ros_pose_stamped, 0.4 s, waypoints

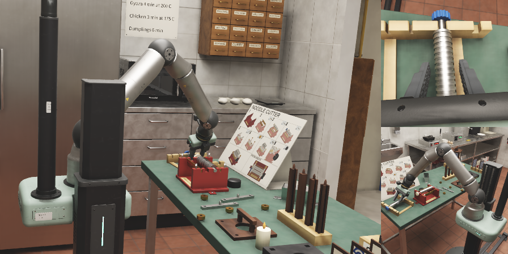R 340 -519 899, 60 -8 -80, 9 -98 17, 42. Camera -1562 329 1407, 90 -38 -18, -38 -92 7
pose: {position: {x: 0.3398, y: -0.5185, z: 0.8993}, orientation: {x: 0.945, y: 0.072, z: 0.313, w: 0.068}}
gripper: {position: 0.0416}

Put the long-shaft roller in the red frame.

pose: {position: {x: 0.3399, y: -0.5191, z: 0.8926}, orientation: {x: 0.945, y: 0.073, z: 0.312, w: 0.069}}
